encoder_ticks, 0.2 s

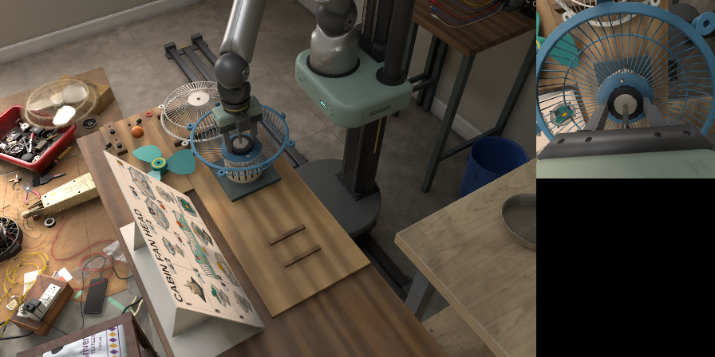R joints -12 25 19 113 -11 44 128, 451 214 952, 0 0 -100, -100 2 0, 59. Torso joints 530. Base. Camera 744 1024 1797, -27 -60 -76, -89 45 -4
1911,2334,2259,3330,1923,2547,3506,59,530,0,0,2048

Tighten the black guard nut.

1908,2332,2253,3333,1917,2544,3582,49,530,0,0,2048
